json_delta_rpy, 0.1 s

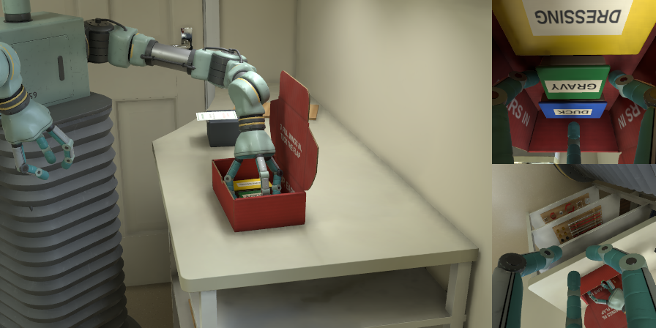R 428 -217 169, -1 43 -90, -3 90 43, 35, tips 0 -26 146, 22 13 146, -22 12 146. L 651 154 31, 31 -23 -92, 15 97 -20, 95, tips 0 56 147, 48 -28 147, -48 -28 147. Base. Camera 1481 -909 641, -59 72 -37, 78 63 0

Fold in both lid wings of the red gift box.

{"left": {"position": {"x": 0.0, "y": 0.0, "z": 8.0}}}
